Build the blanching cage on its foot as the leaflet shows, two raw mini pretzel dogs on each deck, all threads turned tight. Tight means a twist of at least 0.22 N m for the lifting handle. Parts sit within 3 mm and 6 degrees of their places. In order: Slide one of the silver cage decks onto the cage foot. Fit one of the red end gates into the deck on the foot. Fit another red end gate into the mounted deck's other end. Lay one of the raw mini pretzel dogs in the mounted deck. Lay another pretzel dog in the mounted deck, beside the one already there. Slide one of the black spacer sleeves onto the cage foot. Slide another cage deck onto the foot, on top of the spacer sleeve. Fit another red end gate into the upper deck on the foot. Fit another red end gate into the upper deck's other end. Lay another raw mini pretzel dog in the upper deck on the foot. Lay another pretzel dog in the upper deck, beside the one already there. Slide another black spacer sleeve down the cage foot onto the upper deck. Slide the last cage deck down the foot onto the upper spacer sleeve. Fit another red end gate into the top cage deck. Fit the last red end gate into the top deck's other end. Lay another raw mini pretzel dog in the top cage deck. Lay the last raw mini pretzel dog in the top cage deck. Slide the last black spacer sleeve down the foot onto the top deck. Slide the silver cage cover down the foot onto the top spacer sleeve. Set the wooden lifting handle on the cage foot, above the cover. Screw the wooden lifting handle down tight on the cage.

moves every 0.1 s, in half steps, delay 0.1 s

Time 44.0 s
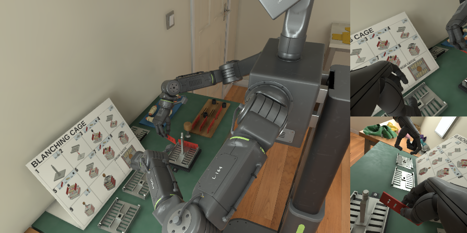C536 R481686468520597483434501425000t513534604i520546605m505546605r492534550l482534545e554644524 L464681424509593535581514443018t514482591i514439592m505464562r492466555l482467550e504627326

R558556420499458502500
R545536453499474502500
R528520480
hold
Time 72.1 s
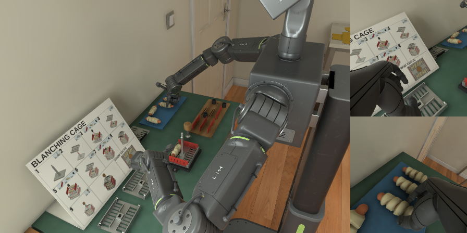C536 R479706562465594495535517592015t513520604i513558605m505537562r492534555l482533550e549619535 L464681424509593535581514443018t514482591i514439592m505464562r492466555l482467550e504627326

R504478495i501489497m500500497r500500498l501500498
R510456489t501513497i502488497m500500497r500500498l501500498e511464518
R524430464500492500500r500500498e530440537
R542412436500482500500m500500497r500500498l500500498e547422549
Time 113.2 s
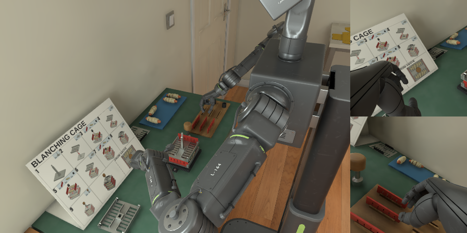C536 R528694525489596476410500543015t512526605i520553605m505554605r492533555l482533550e613611550 L465680424509593536580514442019t514482591i514439592m505463562r492466555l482467550e502624326

R478550457
R488544473
R497536484
R502524494
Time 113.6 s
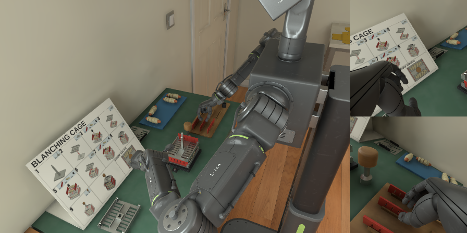C536 R525702518489597477410500544015t512526605i520553605m505554605r492533555l482533550e605618550 L464681424510593536580514442019t514482591i514439592m505463562r492466555l482467550e502624326

hold
hold
hold
hold
Rt500504500i500498500m500498500
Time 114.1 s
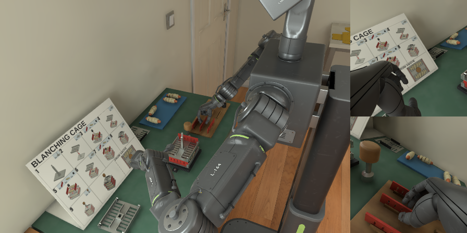C536 R525705518489597477410500544015t512526605i520553605m505554605r492533555l482533550e604620550 L465681424510593536580514442019t514482591i514439592m505463562r492466555l482467550e502624326

Rt500506500i500495500m500496500
Rt500506500
Rt500506500i500495500m500496500
Rt500505500i500495500m500496500
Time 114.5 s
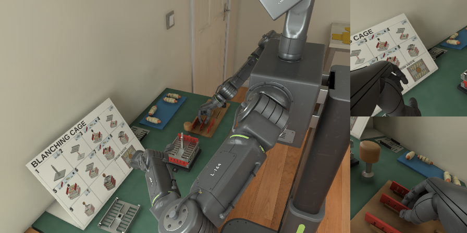C536 R525705518489597477410500544006t512531605i520548605m505550605r492533555l482533550e604620550 L465680424510593536580514442019t514482591i514439592m505463562r492466555l482467550e502624326

Rt500505500i500495500m500496501
Rt500501499i500499499m500496500
Rt500501499i500500499m500495500
R501500498t501507498i499496499m500499499
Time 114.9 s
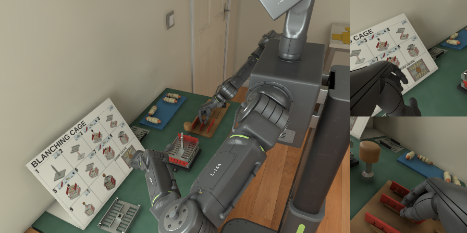C536 R525705518489597477410500544001t512533605i520546606m505546606r492533555l482533550e604620550 L465680424510593536580514442019t514482591i514439592m505463562r492466555l482467550e502624326

Rt501511497i499495499m500499498r500500498l501500499
R501496498m500499498l501500498
R501478498500498500500i499495498m500497498r500500497
R500454494500492500500l500500498e506470506
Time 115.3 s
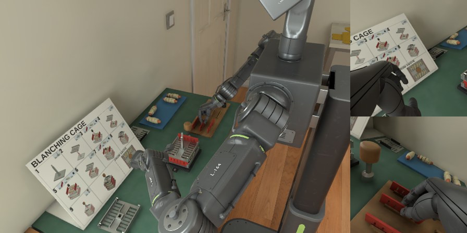C536 R525704518489597477410500544000t513534605i520546606m505547605r492533554l482533548e604620550 L465680424510593536580514442019t514482591i514439592m505463562r492466555l482467550e502624326

R492424474500478500500t501508498r500500498l500500498
R483400448500462500500
R469388414500446500500
R458388390500434500500t501509497r500501499l500501499
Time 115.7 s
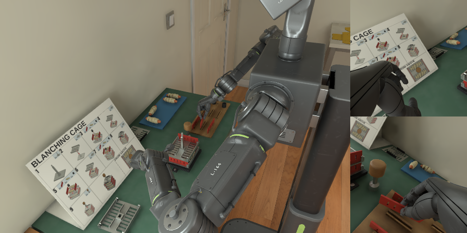C536 R523693514492597476405500533000t512534605i520545606m506547605r492533552l482533546e605615551 L465680424510593536580514442019t514482591i514439592m505463562r492466555l482467550e502624326

R449394372498424499500
R442402361498416499500e384468507
R437410356498412499500r500501499e354458497
R430416353500410500500e329448482
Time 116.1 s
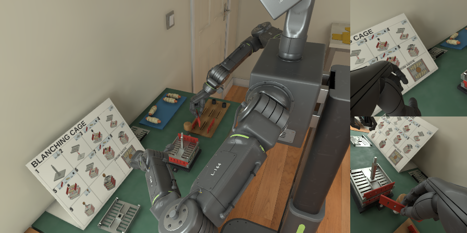C536 R515677494502597475400501493000t512534605i520545606m506547605r492534551l482534545e595611553 L465681424509593536580514442019t514482591i514439592m505463562r492466555l482467550e502624326

R424430351500410500500e316448464
R416446351500410500500e307454440
R408478355498414499500
R405514364498416499500
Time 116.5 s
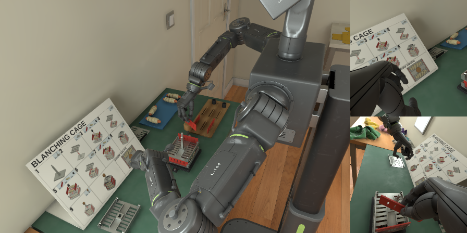C536 R503667472514597480415502447000t512534605i520545606m506547605r492535550l482534545e568603549 L465681424509593536580514442019t514482591i514439592m505463562r492466555l482467550e502624326

R419564387497422501500
R442602414497430501500
R469614441495442503500
R489604463497456503500
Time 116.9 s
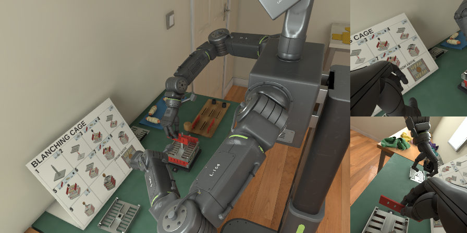C536 R491676455523597487444502417000t512534605i520545606m506547605r492535550l482534545e544609534 L464681424510593536580514442019t514482591i514439592m505463562r492466555l482467550e502624326

R500572481
R505540491499486502500
hold
hold
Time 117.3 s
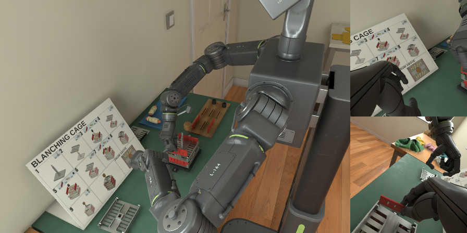C536 R490688452524597489457501410000t512534605i520545606m506547605r492535550l482534545e540621526 L465680424510593536580514442019t514482591i514439592m505463562r492466555l482467550e502624326

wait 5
R503498503
hold
hold
Rt502508497i498494498m499497499
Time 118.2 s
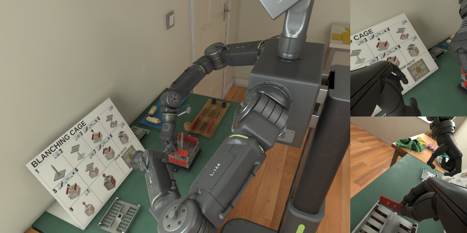C536 R490688452524597490458501409000t512534605i520545606m506547605r492535550l482534545e540622526 L464681424510593536580514442019t514482591i514439592m505463562r492466555l482467550e502624326

hold
hold
Rt502507498i499497499m500497499l501500501
hold
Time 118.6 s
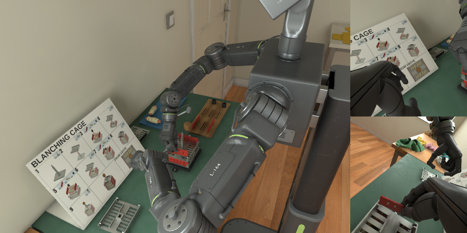C536 R490688452524597490458501409000t512534605i520545606m505547605r492535550l482534545e540622526 L464681424510593536580514442019t514482591i514439592m505463562r492466555l482467550e502624326

hold
hold
hold
Ri500497499
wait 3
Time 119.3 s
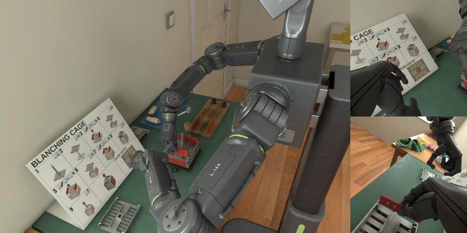C536 R490688452524597490458501409000t513534605i520545606m505547605r492535550l483534546e540622526 L464681424510593536580514442019t514482591i514439592m505463562r492466555l482467550e502624326

R503500503500510500500e501492504
R505502504499518497500e503488509
R505504504499518497500
R506506502
R504506501
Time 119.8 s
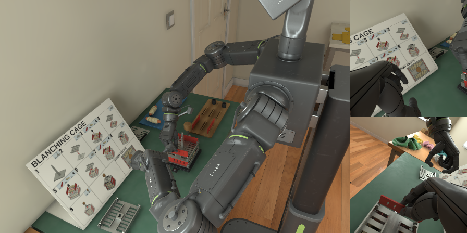C536 R491688452524596488452501412000t513534605i520545606m505547605r492535550l483534546e540620527 L464681424510593536580514442019t514482591i514439592m505463562r492466555l482467550e502624326

R504508501
R504510501
R504510501
R504512501
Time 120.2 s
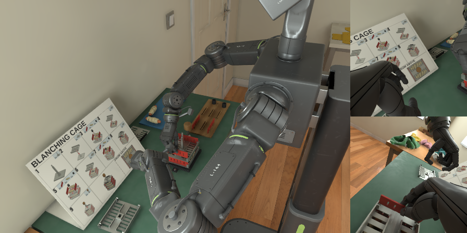C536 R491690453524596487450501413000t513534605i520545606m505547605r492535550l483534546e540621527 L464681424510593536580514442019t514482591i514439592m505463562r492466555l482467550e502624326

R502512501
R502514501
R502512501
R504510501
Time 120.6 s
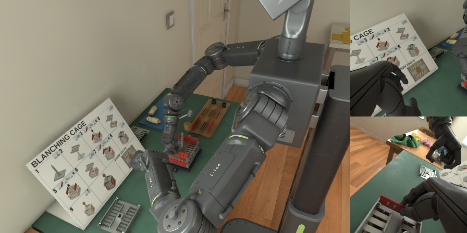C536 R491692453524596487450501413000t513534605i520545606m505547605r492535550l483534546e540622526 L464681424510593536580514442019t514482591i514439592m505463562r492466555l482467550e502624326

R504506501
R504504501
hold
hold
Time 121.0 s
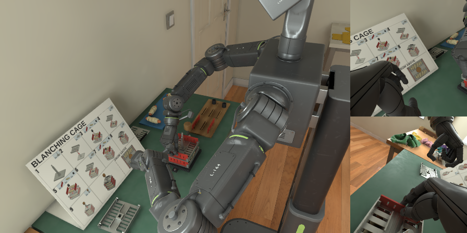C536 R491693453524596487450501413000t513534605i520545606m505547605r492535550l483534546e541623526 L464681424510593536580514442019t514482591i514439592m505463562r492466555l482467550e502624326

hold
R502498501t501505498i499498499m500498499
R502496501t500502500i500499500m500499500
Rt500499500i500501500m500501500
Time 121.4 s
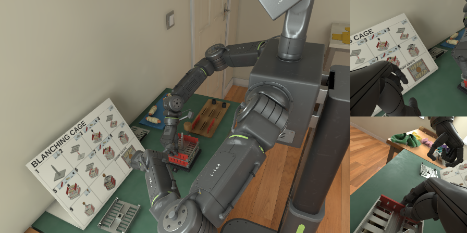C536 R491693453524596487450501413000t513534605i520546606m505547605r492535550l483534546e541623526 L464681424510593536580514442019t514482591i514439592m505463562r492466555l482467550e502624326

R504492501t500499500i500501500m500502500
R504482501t500498500i500502500m500502500
R501470504500502500500t500498500i500503500m500503500
R485460527499518502500t500494500i500505500m500505500r500500501
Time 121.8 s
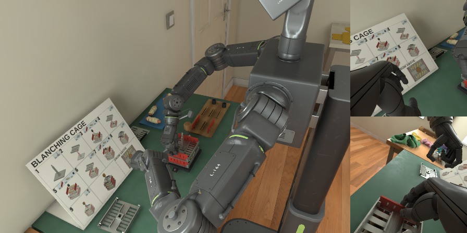C536 R491692453524596487450501413004t512532605i520547606m505549606r492535550l483534546e541623526 L464681424510593536580514442019t514482591i514439592m505463562r492466555l482467550e502624326

R471458558497540501500t500493500i500506500m500505500r500500502l500499502
R467470595497562503500t500495500m500502500r499500503e547460557
R473484622495578503500t500498499l500499502e561456566
R487496637495588503500i500500499e569454566
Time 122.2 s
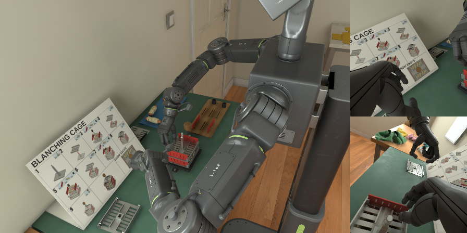C536 R486686462520596482433500426015t512526605i520553606m505553606r492535553l482533548e544618531 L464681424510593536580514442019t514482591i514439592m505463562r492466555l482467550e502624326

R497502638494592504500r500500502l500500501e578466563
R508504631496592505500l500500501e593500557
R514504624496592505500l500500501e608534550
R521504624496592505500r500499501e619556541
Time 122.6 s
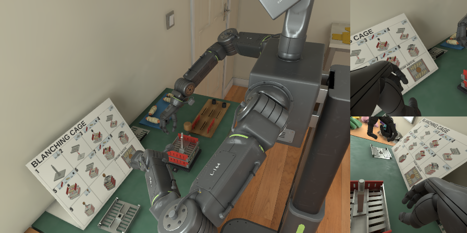C536 R485687482507596473406497466015t512526604i520553605m505553606r491535554l482533549e556613542 L465681424510593536580514442019t514482591i514439592m505463562r492466555l482467550e502624326

R522502627498594508500e617558529
R527502631499594508500e609550521
R531500632501594509500
R533502633502594507500
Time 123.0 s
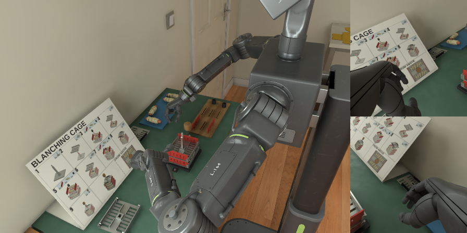C536 R488687502490596472401494515015t512526604i520553605m505553605r491534555l482533550e574621548 L465680424510593536580514442019t514482591i514439592m505463562r492466555l482467550e502624326

R535502633502590507500
R531506624503578505500
R527506605503562505500
R519506571501542503500
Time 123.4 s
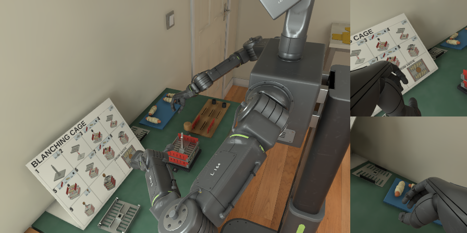C536 R492688522476595481419491558015t512526604i520553605m505553605r491534555l482533550e586625549 L465680424510593536580514442019t514482591i514439592m505463562r492466555l482467550e502624326

hold
hold
hold
hold
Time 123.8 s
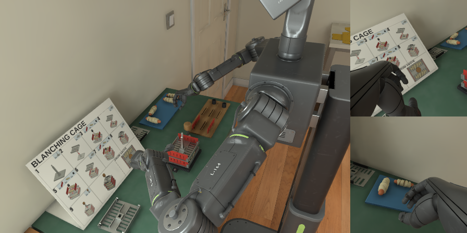C536 R494688529472595485428490568015t512526604i520553605m505553605r491534555l482533550e589625549 L465680424510593536580514442019t514482591i514439592m505463562r492466555l482467550e502624326

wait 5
Rt500499500i499502501m500500499
Rt500491502i499511503m499494495
Rt500479502i497523502m499484480
Rt501470500i495529499m500486468
Rt500473497i495524496m501493467
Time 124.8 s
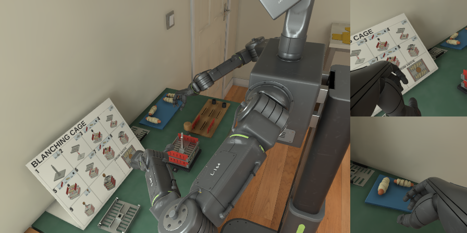C536 R494688529473595485428490568026t512517606i519565608m504545598r491534555l482533550e589625549 L465680424510593536580514442019t514482591i514439592m505463562r492466555l482467550e502624326

Ri495514496m501498480
Ri497505498
Rt500497499m500499496
Rm500500497
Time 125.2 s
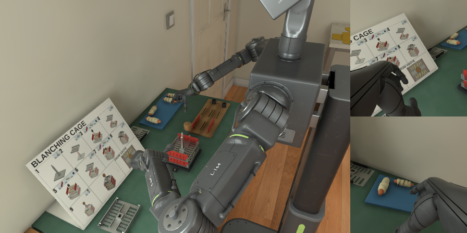C536 R494688529473595485428490568058t512491604i513587605m505536565r491534555l482533550e589625549 L465680424510593536580514442019t514482591i514439592m505463562r492466555l482467550e502624326

hold
hold
R503504530502520501500t500509501i500495501e496498501
R504508564502540501500t500515501i500489501
R505510596503562503500t500515501i500488501
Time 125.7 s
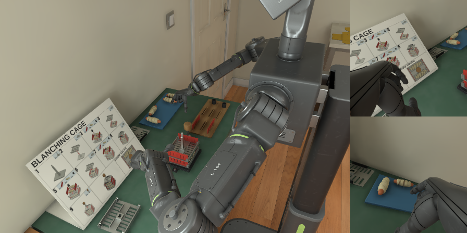C536 R494689530472595485429490569057t512491604i513586605m505536562r491534555l482533550e589625549 L465680424510593536580514442019t514482591i514439592m505463562r492466555l482467550e502624326

R505512609505574504500t500512500i500492499
R506512611505582504500t500512500i500492499
R507512609505584504500t500506500i500490500
R505510607506586502500t500505500i500495500e449524481
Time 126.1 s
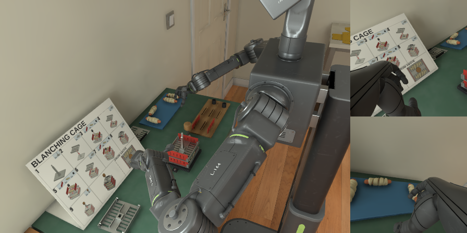C536 R494691546468595497457488590033t512509604i513572605m505536562r491534555l482533550e587627548 L465680424510593536580514442019t514482591i514439592m505463562r492466555l482467550e502624326

R505512607506586502500i500495500e440522478
R505512609506584500500t500503500i500496500m500500499e430522475
R505514607506580500500t501500500i500498500m500501500e421508477
R506514599506570500500t500502500i500497500e423500477
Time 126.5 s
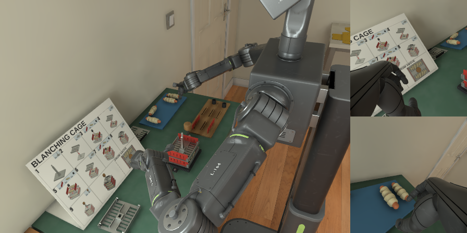C536 R494693564470594514501486599024t512514605i513564605m505536562r491534555l482533550e579631545 L465680424509593536580514442019t514482591i514439592m505463562r492466555l482467550e502624326

R504512585506558500500t501500500i500501500m500500501e426496476
R504508558504538499500t499500500
R502502532t500499500
hold
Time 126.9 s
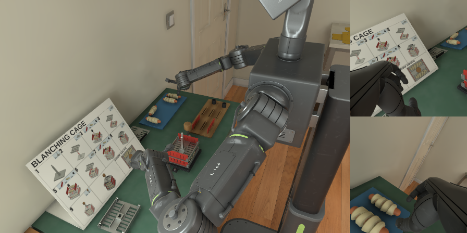C536 R495695578477594525534484593023t513515605i513564605m505537563r491534555l482533550e568631541 L464680424509593536580514442019t514482591i514439592m505463562r492466555l482467550e502624326

R501498503502504501500
hold
hold
hold
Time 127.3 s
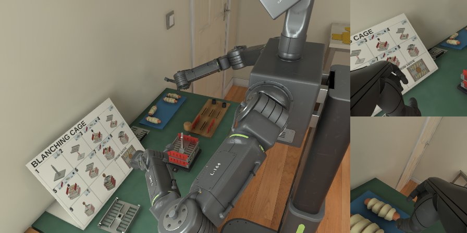C536 R495695580478594527537483591024t513514605i513564605m505537563r491534555l482533550e567631541 L465680424510593536580514442019t514482591i514439592m505463562r492466555l482467550e502624326

R482516515500496500500
R467532529500492500500
R465544531500492500500
R474546521
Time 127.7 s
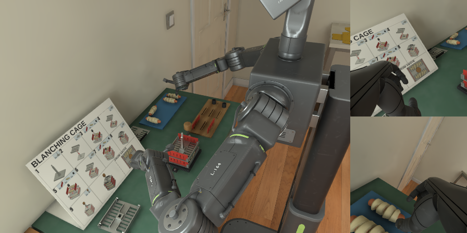C536 R492698583477594526536483592024t513514605i513564605m505537563r491534555l482533550e564632539 L465680424509593536580514442019t514482591i514439592m505463562r492466555l482467550e502624326

R489542509
R497536503
R502524501
R503514499
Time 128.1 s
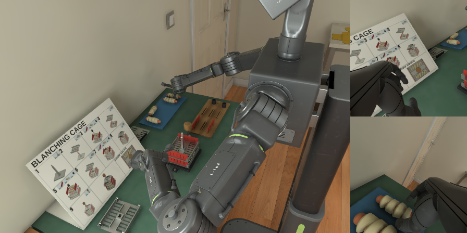C536 R489705585477594526534483592024t513514605i513564605m505537563r491534555l482533550e559635534 L465680424510593536580514442019t514482591i514439592m505463562r492466555l482467550e502624326

hold
hold
hold
hold
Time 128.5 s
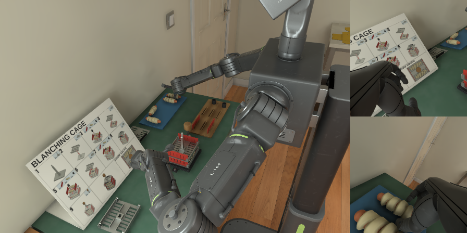C536 R489707585477594526534483592024t513514605i513564605m505537563r491534555l482533550e558636533 L465681424510593536580514442019t514482591i514439592m505463562r492466555l482467550e502624326

Rt500505500i500495500
hold
Rt500505500i500495500
Rt500504500i500494500
Rt500504500i500494500
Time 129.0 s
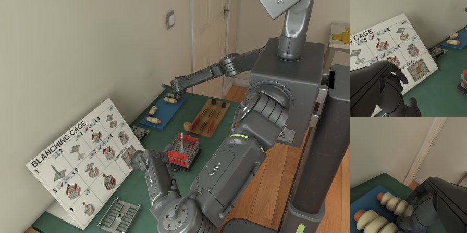C536 R490707584477594526534483592017t513518605i513560605m505537563r491534555l482533550e558636533 L465680424510593536580514442019t514482591i514439592m505463562r492466555l482467550e502624326

Rt500500499i500499500
Rt500505499i500495499m500500499
Rt500510498i501490497m500500497r500500498l500500498
Rt501513497i502488496
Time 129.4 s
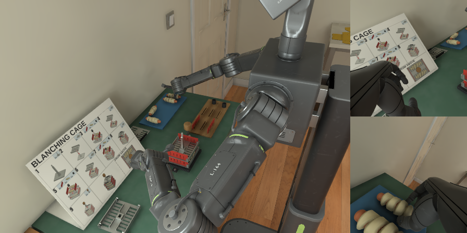C536 R490707585477594526534483592016t513519604i513558606m505537563r491534555l482533550e558636533 L465680424510593536580514442019t514482591i514439592m505463562r492466555l482467550e502624326

Rm500500497r500500497l501500498
R503488499t501513497i501488497m500500497l501501498
R503470499i501488497r500500498
R502448482500494500500m500500497r500500498l500500498
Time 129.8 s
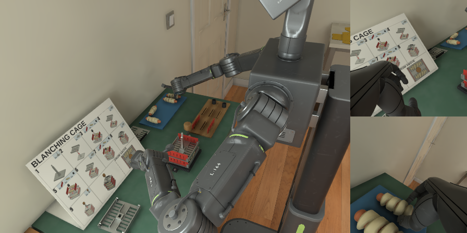C536 R490706584477594526534483592014t513521604i513557605m505537559r492534552l482533547e558636533 L465681424510593536580514442019t514482591i514439592m505463562r492466555l482467550e502624326

R503432453500488500500e543468543
R504428415500476500500m500500497r500500498l500500498e556466548
R507434382500464500500e557464546
R510446358500452500500m500500498r500501498l500501498e550456541
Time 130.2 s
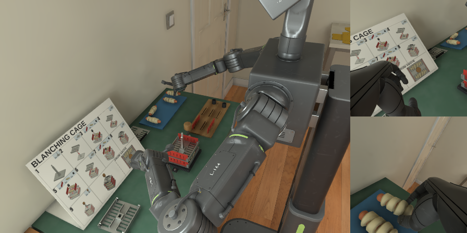C536 R489698579475594525529482594014t512521604i512557605m505537555r492534550l482534545e564632539 L465681424510593536580514442019t514482591i514439592m505463562r492466555l482467550e502624326

R512458346500444500500e536448537
R514466341498440499500e524450529
R514472341498436499500m500501499r500501499l500501499e519464521
R512474340496434499500e515478513
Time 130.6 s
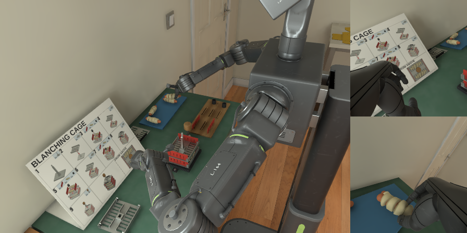C536 R490690556469593519503481598014t512521604i512557605m505537554r492534548l482534543e571625545 L465681424510593536580514442019t514482591i514439592m505463562r492466555l482467550e502624326

R510474339498432499500e510488508
R508476339498430499500e503494503
R508476339498430499500r500501499e494498498
R506478338498430499500e485500495
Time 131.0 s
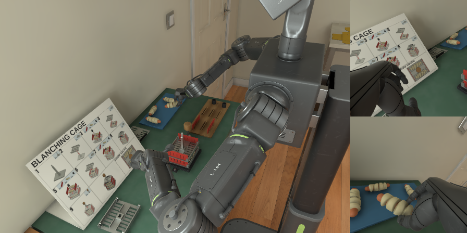C536 R491686531465594506468482593014t512521604i512557605m505538553r492535548l482535543e573622547 L465680424510593536580514442019t514482591i514439592m505463562r492466555l482467550e502624326

R506478338498432499500e476504490
R504480337498432499500e465506484
R504484337498434499500e456508479
R504492339500438500500e446514472
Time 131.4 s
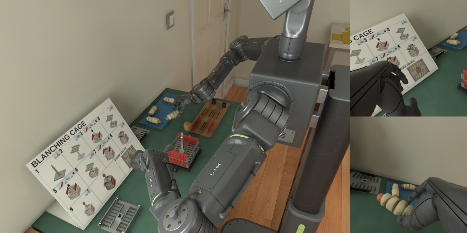C536 R492683506466594493437482576014t512521604i512557605m505538553r492536547l482535543e570623545 L465680424510593536580514442019t514482591i514439592m505463562r492466555l482467550e502624326

R504504344500442500500e442520466
R505518361497450501500e445526461
R507532389497460501500e455530462
R508534423498472499500
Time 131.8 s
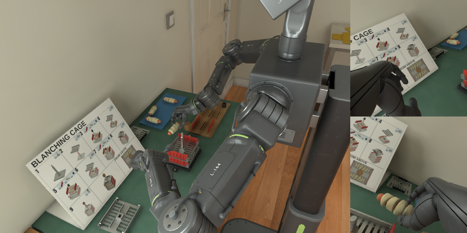C536 R492683481470594483417482552014t512521604i512557605m505538553r492536547l482535543e561626540 L465681424510593536580514442019t514482591i514439592m505463562r492466555l482467550e502624326

R508524456
hold
hold
hold
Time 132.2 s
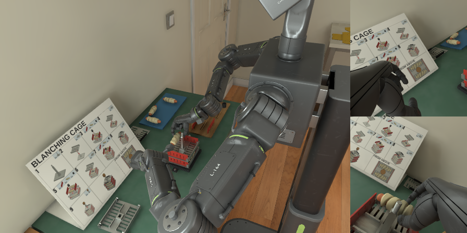C536 R493687472472594479411483542014t512521604i512557605m505538553r492536547l482535543e557629537 L464681424510593536580514442019t514482591i514439592m505463562r492466555l482467550e502624326

hold
R502516501499500502500t501510498i502490498
R500532500t500508498i501492498
R502544501t500507499i501493499m500500501r500500501l500500501
R502540501t501506499l501499501
